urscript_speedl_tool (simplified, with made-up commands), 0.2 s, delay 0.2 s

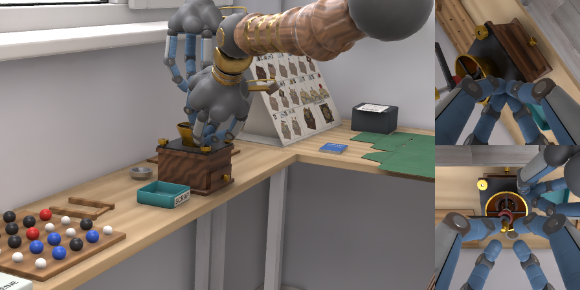R -35 232 1558, 0 100 0, -95 0 -31, 30, tips 0 -25 179, 25 0 179, 0 25 179, -24 -1 179. L -11 331 1490, -20 80 57, 85 43 -30, 2, tips 0 9 178, 13 -1 180, 1 -12 179, -12 -2 179. Camera 461, 1 23 97, 100 -4 0

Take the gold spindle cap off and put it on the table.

right: speedl(in_tool([0.000, -0.005, 0.066, 0.00, 0.00, 0.00]), a=5)
right: rq_move(216)
right: set_thumb([0.000, 0.000, 0.000])
right: set_index([0.000, 0.000, 0.000])
right: set_middle([0.000, 0.000, 0.000])
right: set_ring([0.000, 0.000, 0.000])
left: speedl(in_tool([0.000, 0.000, 0.000, 0.00, 0.00, 0.00]), a=5)
left: rq_move(255)
left: set_thumb([0.000, 0.018, 0.007])
left: set_index([0.021, 0.001, 0.017])
left: set_middle([0.004, -0.020, 0.013])
left: set_ring([-0.022, 0.005, 0.012])
